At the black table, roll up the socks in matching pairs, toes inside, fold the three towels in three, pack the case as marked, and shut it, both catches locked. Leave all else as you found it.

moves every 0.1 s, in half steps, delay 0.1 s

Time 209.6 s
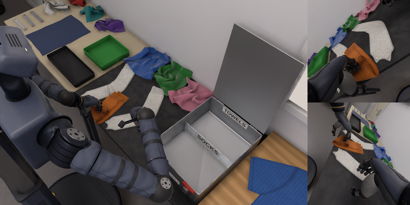C552 R475788442500600500463500593053t515513624i521581625m504581625r488581622l473582609e500736342 L416807472499600499425499434049t515486624i521421625m504421625r488420622l472418609e328756498

L480514486519500479500
L482516487519500477500
L482516487519500477500i499500500r499500500
L482514487520500478500e476504478
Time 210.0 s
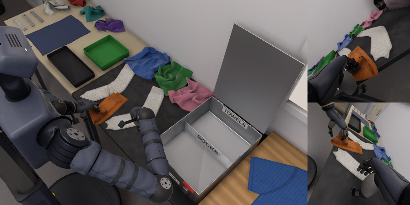C552 R475788442500600500463500593053t515513624i521581625m504581625r488581622l473582609e500736342 L413809470516598514427521435050t515486624i521421625m504421625r488420622l472418609e321757493

L484514489520500478500m500501500e480506479
L485516490520500475500i500501500e483506479
L486516488520500475500r501500500
L486514488520500478500i501501500
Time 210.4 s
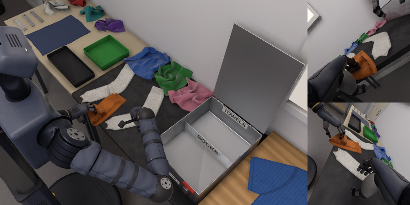C552 R475788442500600500463500593053t515513624i521581625m504581625r488581622l473582609e500736342 L411811469532590529432543440050t515486624i520421625m504420626r487420622l472418609e316758488

L486514488520500478500
L487514491520500475500i501501500m501503499
L492514494520500475500i500501501
L497512498520500475500i500501501
